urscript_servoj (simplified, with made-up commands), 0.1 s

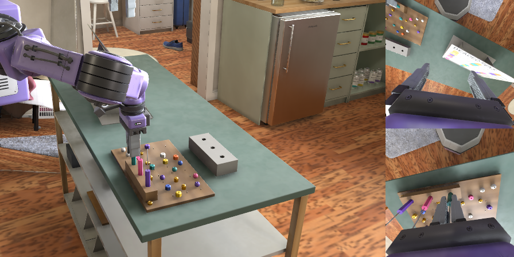R joints 109 80 47 132 -82 -82 92, 381 -294 88, 0 0 -100, 25 97 0, 13. L joints 148 -1 36 73 9 -95 63, 562 43 402, 0 0 -100, 0 100 0, 94. Torso joints 802. Base. Camera -214 -1242 721, 58 68 -45, 77 -64 4
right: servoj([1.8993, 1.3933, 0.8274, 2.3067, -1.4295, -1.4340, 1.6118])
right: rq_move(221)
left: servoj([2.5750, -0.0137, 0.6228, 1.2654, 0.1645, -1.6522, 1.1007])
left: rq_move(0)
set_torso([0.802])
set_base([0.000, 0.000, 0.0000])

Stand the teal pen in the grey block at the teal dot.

right: servoj([1.8990, 1.3929, 0.8281, 2.3065, -1.4302, -1.4324, 1.6071])
right: rq_move(233)
left: servoj([2.5743, -0.0142, 0.6226, 1.2649, 0.1651, -1.6535, 1.1012])
set_base([0.000, 0.000, -0.0001])
